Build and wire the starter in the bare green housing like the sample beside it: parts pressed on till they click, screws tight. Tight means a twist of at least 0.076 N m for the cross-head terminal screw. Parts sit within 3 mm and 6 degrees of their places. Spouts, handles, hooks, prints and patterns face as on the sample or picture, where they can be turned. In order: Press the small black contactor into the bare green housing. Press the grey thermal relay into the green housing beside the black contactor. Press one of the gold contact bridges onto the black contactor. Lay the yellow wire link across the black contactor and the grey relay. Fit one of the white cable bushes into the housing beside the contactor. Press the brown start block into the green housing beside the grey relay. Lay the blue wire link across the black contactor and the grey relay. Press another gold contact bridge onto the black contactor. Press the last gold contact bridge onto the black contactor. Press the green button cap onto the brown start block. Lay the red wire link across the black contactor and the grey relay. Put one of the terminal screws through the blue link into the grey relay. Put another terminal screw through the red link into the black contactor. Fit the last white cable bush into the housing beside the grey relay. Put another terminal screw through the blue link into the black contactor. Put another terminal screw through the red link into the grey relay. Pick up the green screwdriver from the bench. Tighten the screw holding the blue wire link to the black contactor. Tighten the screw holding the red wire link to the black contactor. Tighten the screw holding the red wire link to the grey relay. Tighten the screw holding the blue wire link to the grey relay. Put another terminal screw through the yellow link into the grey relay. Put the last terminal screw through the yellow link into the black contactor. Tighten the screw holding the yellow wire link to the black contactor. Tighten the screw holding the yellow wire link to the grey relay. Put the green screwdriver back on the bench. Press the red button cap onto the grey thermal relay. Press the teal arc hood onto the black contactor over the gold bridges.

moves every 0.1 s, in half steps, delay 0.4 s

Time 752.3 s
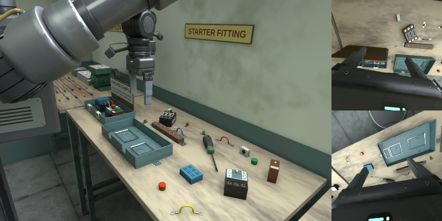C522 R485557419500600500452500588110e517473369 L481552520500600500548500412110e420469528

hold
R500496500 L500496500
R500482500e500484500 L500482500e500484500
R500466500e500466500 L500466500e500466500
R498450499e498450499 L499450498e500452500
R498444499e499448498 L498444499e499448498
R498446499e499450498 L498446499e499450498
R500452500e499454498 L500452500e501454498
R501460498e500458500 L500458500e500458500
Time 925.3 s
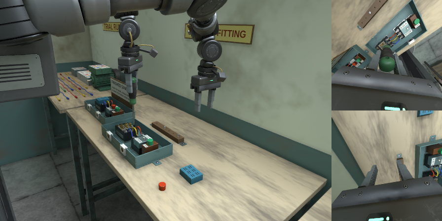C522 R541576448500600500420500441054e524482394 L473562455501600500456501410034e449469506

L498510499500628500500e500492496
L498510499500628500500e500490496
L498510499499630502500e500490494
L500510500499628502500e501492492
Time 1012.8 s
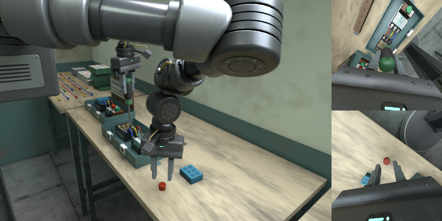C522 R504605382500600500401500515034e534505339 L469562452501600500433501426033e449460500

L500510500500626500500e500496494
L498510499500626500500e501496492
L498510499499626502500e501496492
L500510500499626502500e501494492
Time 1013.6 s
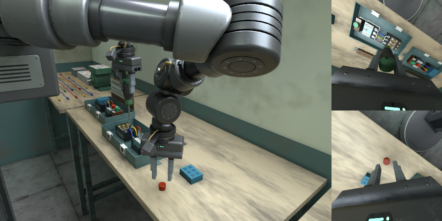C522 R504605382500600500401500515034e534505339 L469562452500600500436500576033e448455497

L498510499499626502500e503494486
L498510499499626502500e502490484
L498510499499628502500e502492484
L498510499501626503500e502496488
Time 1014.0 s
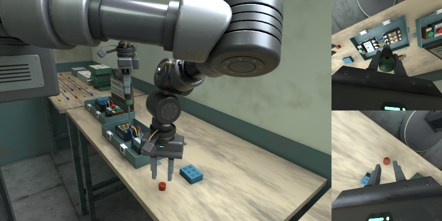C522 R504605382500600500401500515034e534505339 L469562452500600500516500599033e447453495

L497510501501626503500e503496486
L497510501499626502500e501494485
L497510501499626502500
L497510501501626503500
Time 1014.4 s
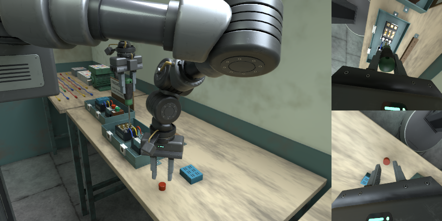C522 R504605382500600500401500515034e534505339 L469562452500600501584499553033e447450492

L499510502501626503500
L499510502501624503500e502494484
L499510502501626503500e501492481
L497508501502616501500e503494482
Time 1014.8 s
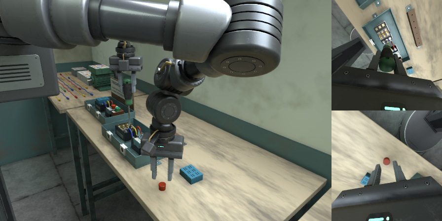C522 R504605382500600500401500515034e534505339 L469562452501600501596499471033e447447489

L497502501500560500500e499494491
L499494502500494500500
L500492500499434502500
L500492500500400500500
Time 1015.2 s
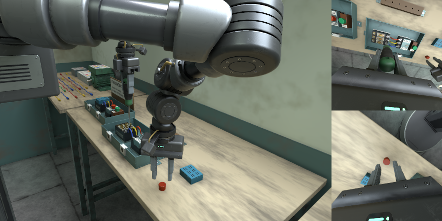C522 R504605382500600500401500515034e534505339 L469562452501600501544500410033e446445487

L498496499500382500500
L500500500500380500500e502510511
L500500500498380499500
L500500500499378497500
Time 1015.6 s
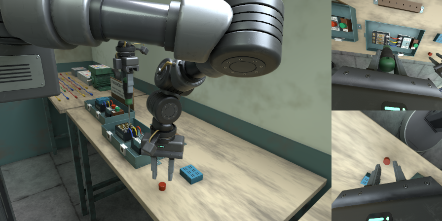C522 R504605382500600500401500515034e534505339 L469561452500600501569501427033e446445488

L500498500501378498500e502510511
L500500500500378500500
L500500500500378500500e503510510
L500500500498378499500
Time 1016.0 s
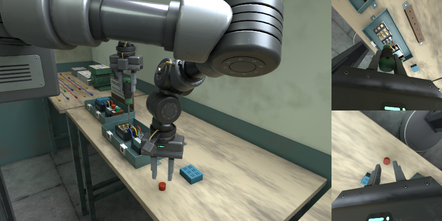C522 R504605382500600500401500515034e534505339 L469561452500600500600500500033e446448491

L500498500500378500500
L500500500500378500500e501512513
L500500500500380500500
L500500500501378498500e502510511
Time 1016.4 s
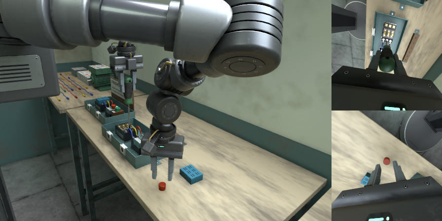C522 R504605382500600500401500515034e534505339 L469561452500600500567500574033e447450493

L497498501500380500500
L498498499500380500500e501508509
L497500501500378500500
L500500500500378500500e502510507
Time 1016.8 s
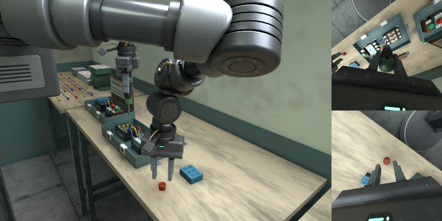C522 R504605382500600500401500515034e534505339 L469561452500600500490500600033e447453496

L500500500498378499500
L500498500500378500500
L498500499500378500500e502510507
L500500500500378500500
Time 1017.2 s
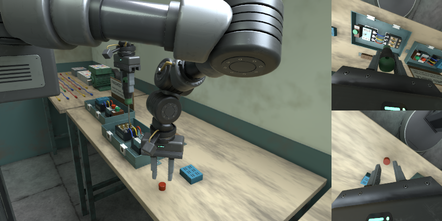C522 R504605382500600500401500515034e534505339 L469561452500600500421500561033e447455498

L500500500501378498500
L500498500500378500500e502508505
L498498499500378500500
L498500499500386500500
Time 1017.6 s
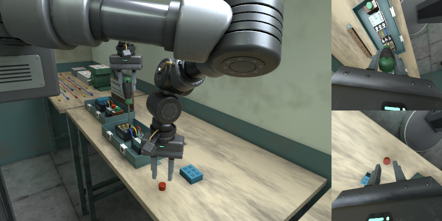C522 R504605382500600500401500515034e534505339 L469561452500600499402500482033e448457500

L498510499500426500500
L500516500498466499500
L500512500
L498508499500500500500
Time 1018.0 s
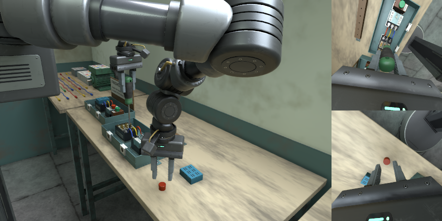C522 R504605382500600500401500515034e534505339 L469561452500600500445501416033e448460500

hold
L500508500
hold
L499508502499526502500e501498496
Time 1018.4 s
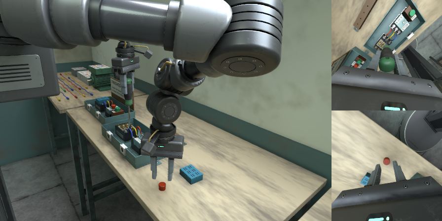C522 R504605382500600500401500515034e534505339 L469562452501600500459501409033e449461501

L499508502499572502500e500494496
L499508502500610500500e498490493
L500508500500624500500
L500508500500626500500
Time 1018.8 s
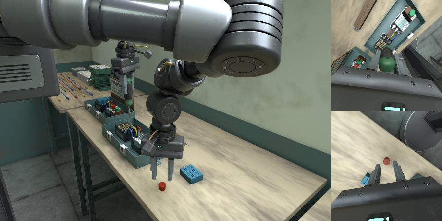C522 R504605382500600500401500515034e534505339 L469562452501600500454501411033e449461501

L500508500501628503500
L500508500499628502500e500490489
L500508500499630502500
L498508499500630500500
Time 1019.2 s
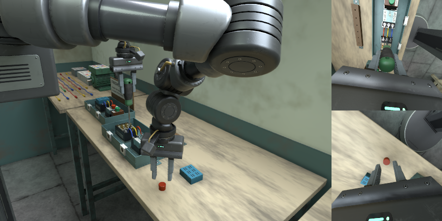C522 R504605382500600500401500515034e534505339 L469562452501600500405501468033e448459500

L498508499500628500500
L498508499499626502500e502494490
L500508500499628502500e501490485
L498508499499628502500e502490484
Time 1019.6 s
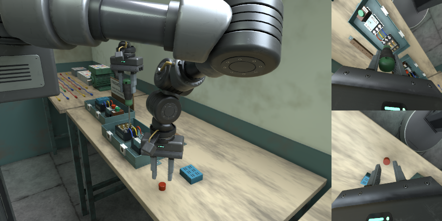C522 R504605382500600500401500515034e534505339 L469562452500600500414501551033e448456498

L498508499499628502500e501492485
L498508499499628502500
L498508499499628502500
L498508499501628503500
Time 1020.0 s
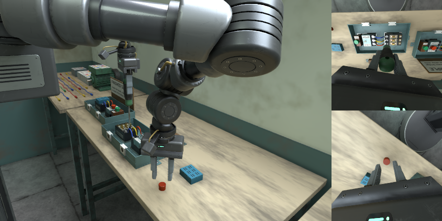C522 R504605382500600500401500515034e534505339 L469562452500600500482500598033e448453496

L498510499501628503500e503492482
L497510501499628502500e501490479
L497510501499628502500
L497510501499628502500
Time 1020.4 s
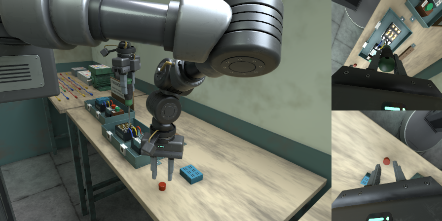C522 R504605382500600500401500515034e534505339 L469562452500600500563500578033e447451493

L497510501501630503500
L497510501501628503500e503494482
L497510501501628503500e503492482
L497510501501628503500e503494482
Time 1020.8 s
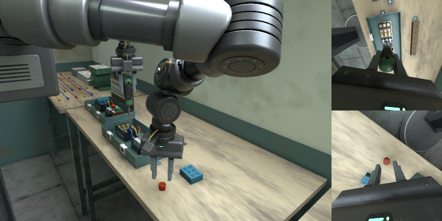C522 R504605382500600500401500515034e534505339 L469562452500600500600500504033e447448490

L497510501502628501500e502496484
L499504502499592502500e500494489
L499496502499528502500
L499492502499460502500
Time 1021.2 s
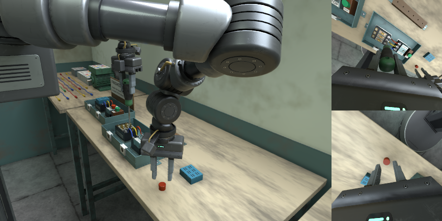C522 R504605382500600500401500515034e534505339 L469562452501600501568500427033e446446487

L498490499500408500500
L498494499500382500500e500508511
L498498499500372500500
L500500500500372500500
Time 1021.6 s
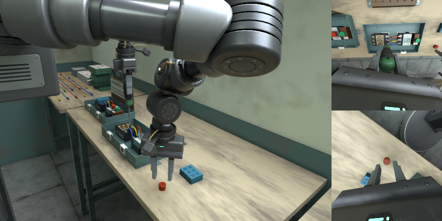C522 R504605382500600500401500515034e534505339 L469562452500600500547500412033e446445486

L502500501501370498500e504512512
L502500501501370498500
L500500500499368497500e501510513
L500498500498370499500
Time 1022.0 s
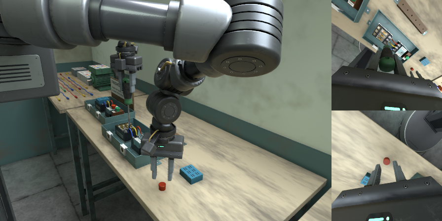C522 R504605382500600500401500515034e534505339 L469561452499600500597501475033e446447489

L500498500500368500500
L500500500500370500500e502514511
L500500500500370500500
L500500500500370500500e500508511
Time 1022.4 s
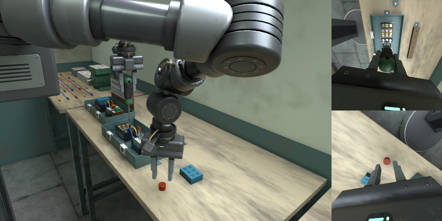C522 R504605382500600500401500515034e534505339 L469561452500600500580500560033e447449492

L498498499500370500500
L498500499501370498500
L497500501501368498500
L500500500498370499500e500510511
